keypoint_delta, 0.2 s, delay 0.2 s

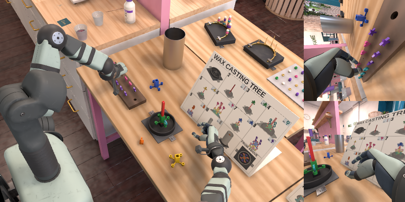R 195 1017 721, -59 52 62, 52 -34 78, 17, tips 13 19 105, 13 59 105, 5 37 62, -8 34 56. L -146 1015 1018, -36 83 43, -75 2 -67, 6, tips 12 -26 104, 13 -52 105, 5 -36 62, -8 -34 55. Base. Camera 1093, 1 76 65, 100 -1 0

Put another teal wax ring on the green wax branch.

R500500500502499504498502497t500500500i500500500m500500500r500500500 L481514529497497503497497502t500500500i500500500m500500500r500500499 B500500500
